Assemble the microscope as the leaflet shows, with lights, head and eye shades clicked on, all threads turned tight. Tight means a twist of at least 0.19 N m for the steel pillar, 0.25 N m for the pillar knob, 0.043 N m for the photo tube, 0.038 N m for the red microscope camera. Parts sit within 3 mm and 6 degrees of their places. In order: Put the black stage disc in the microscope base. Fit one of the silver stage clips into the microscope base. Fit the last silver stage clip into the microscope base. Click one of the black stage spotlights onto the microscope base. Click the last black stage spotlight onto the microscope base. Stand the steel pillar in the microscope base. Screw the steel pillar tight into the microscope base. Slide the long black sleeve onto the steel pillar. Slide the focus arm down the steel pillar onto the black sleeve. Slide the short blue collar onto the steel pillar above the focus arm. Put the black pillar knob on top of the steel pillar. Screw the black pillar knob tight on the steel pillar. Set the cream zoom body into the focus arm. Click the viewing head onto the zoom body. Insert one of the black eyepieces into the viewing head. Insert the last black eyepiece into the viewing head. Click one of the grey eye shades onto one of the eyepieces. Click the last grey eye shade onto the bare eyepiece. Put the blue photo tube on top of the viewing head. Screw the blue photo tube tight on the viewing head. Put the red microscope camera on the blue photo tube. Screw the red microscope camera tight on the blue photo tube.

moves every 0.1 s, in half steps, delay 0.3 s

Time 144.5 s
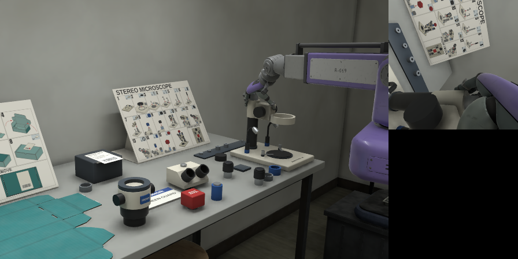C514 R563583675536583544422501562093t516483619i522606618m505608621r489608618l472600599e580538615

Rt499499499i500501499m500501499r503497501l500502498
Rt499496497i500505497m500505496r503501498l500504497
Rt498493496i500509495m500508494r502504496l500509494
Rt496493497i499509494m500508494r501507494
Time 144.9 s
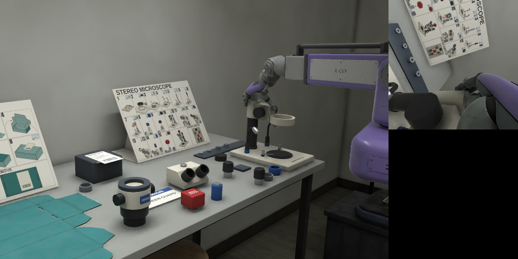C514 R563584675535583544422499562093t517482618i522607617m504611620r487614616l472601598e580538615

Rt499497499r499506495l500508494
R500498500r498503498l500505495
hold
Rr499499501
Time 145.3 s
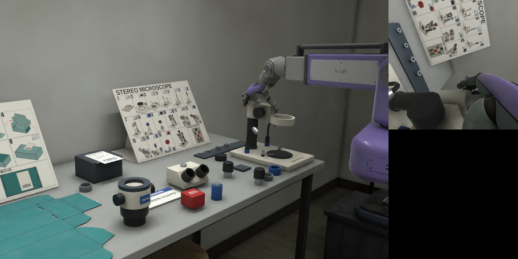C514 R564585675535583544422500562093t514475615i522616612m504618615r489618612l472610593e580539615

Rl500501499
R501500502
hold
hold
hold
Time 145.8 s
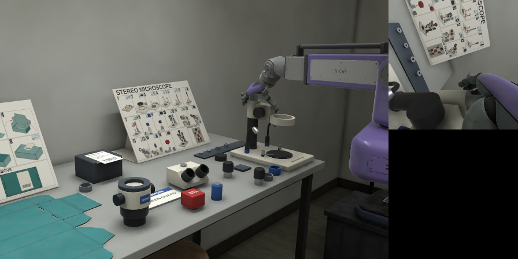C514 R564584675535583544422500562093t515474615i521618610m504620613r487620610l471615588e580539615

R501480497
R499462496
R494456487497496502500
R486466476492490506500
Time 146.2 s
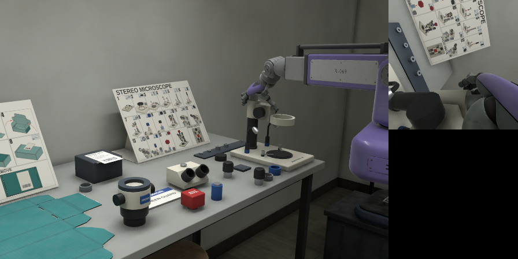C514 R564585675535583544422500562093t515474615i521618610m504620613r487620610l471615588e580539615

R476476461487484509500
R470486448483480511500
R472492451485480510500
R479496461487484509500
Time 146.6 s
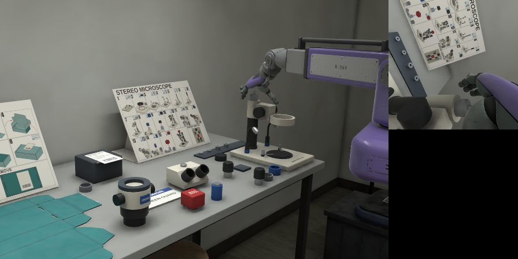C514 R561577672531585542419500559093t515474615i521618610m504620613r487620610l471615588e581533614

R488498479
hold
hold
hold
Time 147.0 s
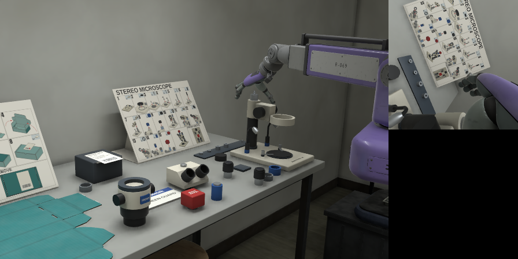C514 R556576663521590538413500549093t515474615i521618610m504620613r487620610l471615588e582529611

Ri500500501
Rt500504502i501496503m500498502r500493503l500499501
Rt502509505i502491507m501493506r500464508l501483512
Rt501512506i502487508m502488508r501434496l504449514
Rt499512505i502489506m502488507r503427471l508428494
Rt500508503m501492504r503452467l509441473
